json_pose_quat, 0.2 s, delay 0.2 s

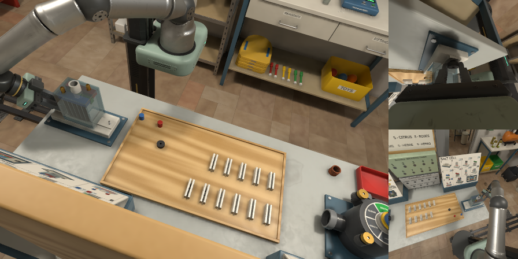R -226 -456 55, 57 38 -73, -55 83 0, 27. Base. Camera 296 -895 757, -7 59 -81, 95 28 13
{"arm": {"position": [-0.226, -0.456, 0.055], "rotation": [0.352, -0.268, 0.891, 0.105], "gripper": 0.027}, "base": [0.000, 0.000, 0.000]}

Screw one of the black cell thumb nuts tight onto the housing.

{"arm": {"position": [-0.225, -0.456, 0.054], "rotation": [0.366, 0.083, 0.926, -0.034], "gripper": 0.000}}
